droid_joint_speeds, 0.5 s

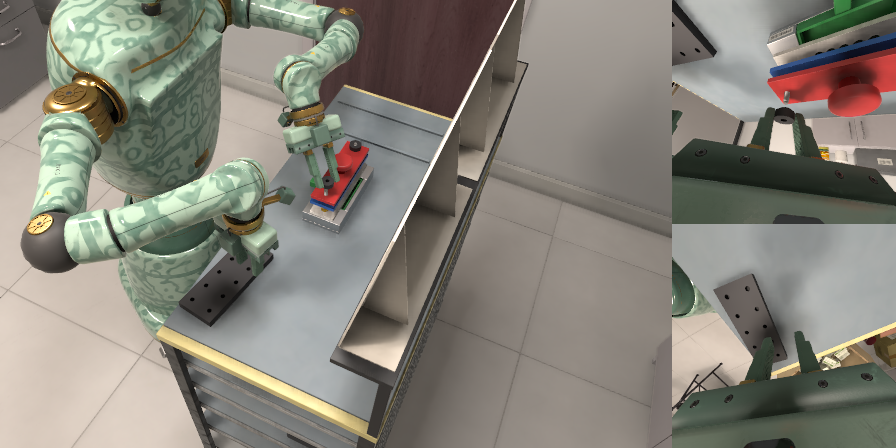R joints 106 60 -83 107 -128 123 -70, 484 -309 128, 0 0 -100, 97 -26 0, 30. L joints 98 14 -79 106 88 -96 85, 526 -65 144, 49 -34 -80, 58 82 1, 27. Torso joints 252. Base. Camera 845 -808 984, -23 59 -77, 91 41 4

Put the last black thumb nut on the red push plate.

[0.00, 0.00, 0.00, 0.00, 0.00, 0.00, 0.00, 0.72, -0.03, 0.00, -0.01, 0.00, -0.02, 0.01, 0.00, 0.83, 0.000, 0.000, 0.000, 0.000]
